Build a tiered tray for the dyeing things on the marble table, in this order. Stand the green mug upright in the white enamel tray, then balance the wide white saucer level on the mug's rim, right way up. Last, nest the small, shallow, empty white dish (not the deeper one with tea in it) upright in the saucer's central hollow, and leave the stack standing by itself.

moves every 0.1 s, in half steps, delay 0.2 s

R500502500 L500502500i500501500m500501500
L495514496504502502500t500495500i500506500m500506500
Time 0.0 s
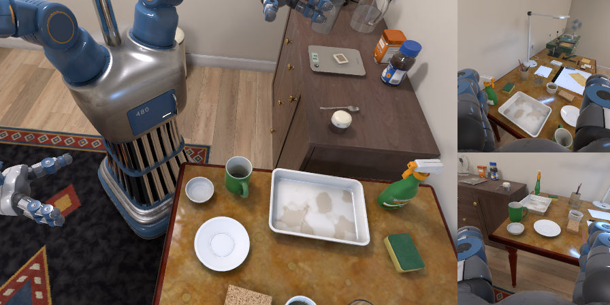C554 R422639329598512517518495402115t500428616i515570617m485570617e358572366 L547583410540507409410488459115t500572616i515429617m485429617e483533506

L489532486510502502500t500489500i500511500m500511500
L482554477518504504500t500490503i500505502m500505502
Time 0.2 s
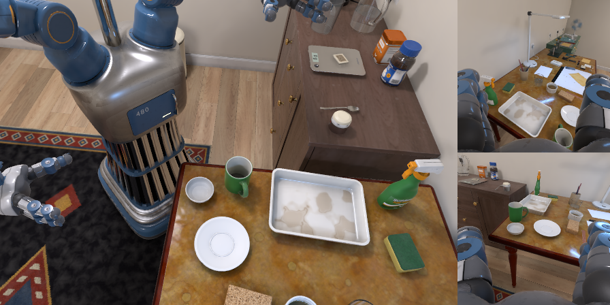C554 R422639329598512517518495402115t500428616i515570617m485570617e358572366 L547583410540507409410488459115t500572616i515430617m485430617e483533506

L476572470524504506500t500500499i500500499m500500499
L474582465525504507500t500498499i500503499m500503499
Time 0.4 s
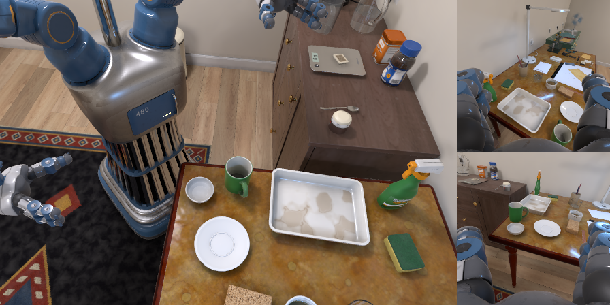C554 R422639329598512517518495402115t500428616i515570617m485570617e358572366 L544589407538515409409489460104t500564617i515437618m485437618e486533504

L472586464528506506500i500502499m500502499
L472588464530508507500i500503499m500503499
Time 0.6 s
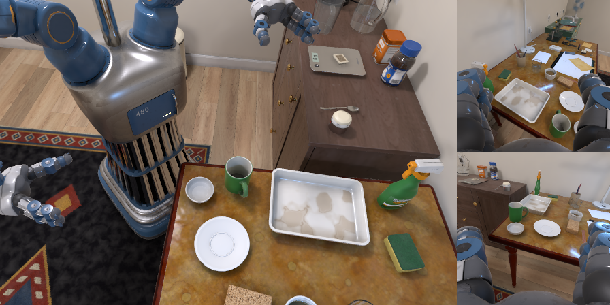C554 R422639329598512517518495402115t500428616i515570617m485570617e358572366 L542596404537522410409490460106t500564617i515436618m485436618e487534502

L472586464529506508500t500495501i500504501m500504501
L470586463530506507500t500485502i500512502m500512502
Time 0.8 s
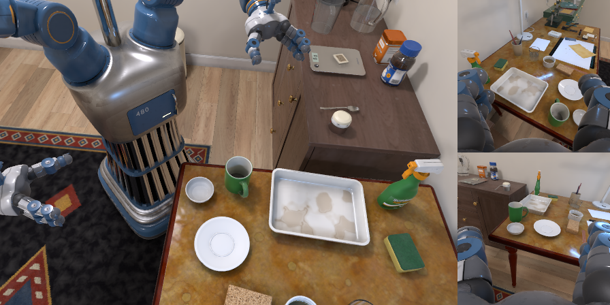C554 R422639329598512517518495402115t500428616i515570617m485570617e358572366 L539608399533535413408493462101t500562616i515439618m485439618e493535495

L470586463530506507500t500497501i500503501m500503501
L472586464527506508500t500493501i500506501m500506501
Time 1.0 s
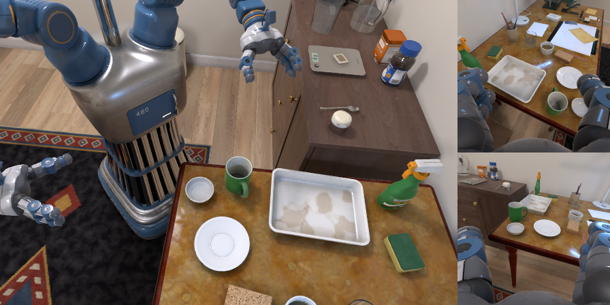C554 R422639329598512517518495402115t500428616i515570617m485570617e358572366 L535617395530546416407495464095t500559617i515442618m485442618e497537489

L472586464527506508500t500507498i500495498m500495498
L472586464530506507500
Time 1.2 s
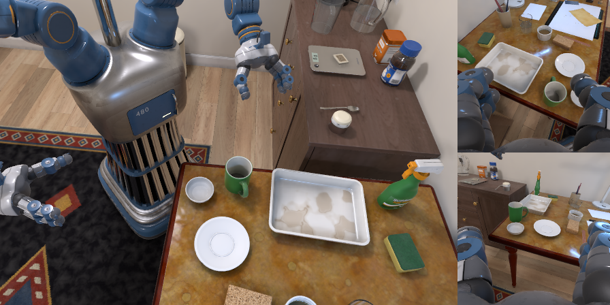C554 R422639329598512517518495402115t500428616i515570617m485570617e358572366 L533624392528553420406496465087t500555618i515445619m485445619e499537485

L472586464530506507500
L472586464528506506500i500497499m500497499
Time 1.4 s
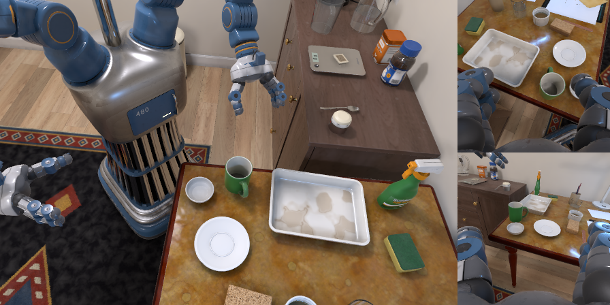C554 R422639329598512517517495402115t500428616i515570617m485570617e358572366 L529636386523565427406497467092t500558617i515443618m485443618e503541472

L472586464528506506500
L473580466526504505500
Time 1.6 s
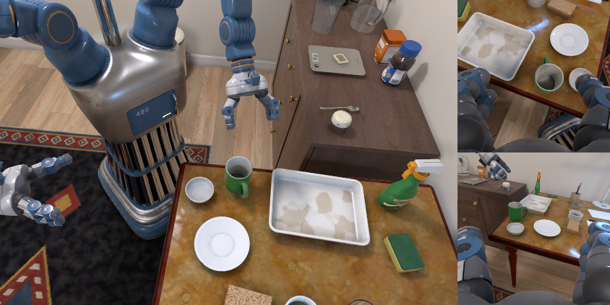C554 R422639329598512517517495402115t500428616i515570617m485570617e358572366 L526646382520573435405499469097t500560616i515441617m485441617e503544462

L478572471524504506500
L482560477520504504500
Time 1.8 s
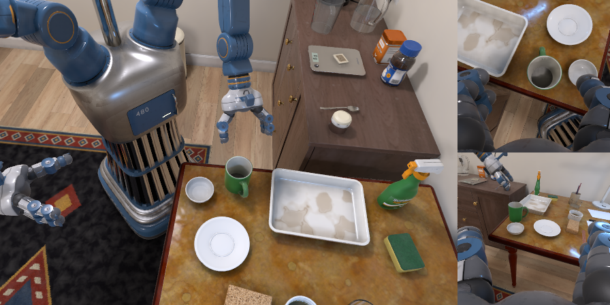C554 R422639329598512517517495402115t500428616i515570617m485570617e358572366 L524653379518578440404499471098t500561616i515441617m485441617e503546457

L488550484516504503500
L491532491510502502500
